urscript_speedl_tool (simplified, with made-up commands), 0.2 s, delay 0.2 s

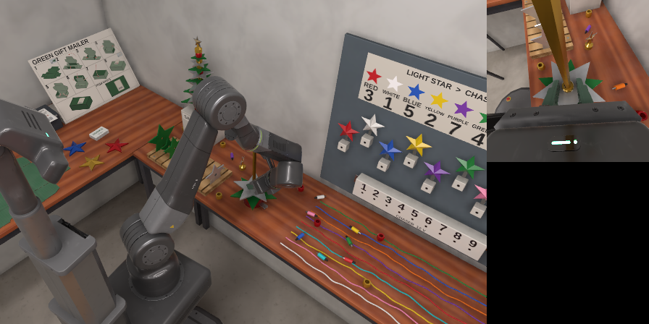R 35 1020 992, -45 71 54, 77 1 63, 33. Base. Camera 1112, 0 68 73, 100 0 0

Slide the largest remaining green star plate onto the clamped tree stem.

speedl(in_tool([0.001, -0.005, -0.071, -0.01, -0.01, 0.00]), a=5)
rq_move(178)
set_base([0.000, 0.000, 0.00])
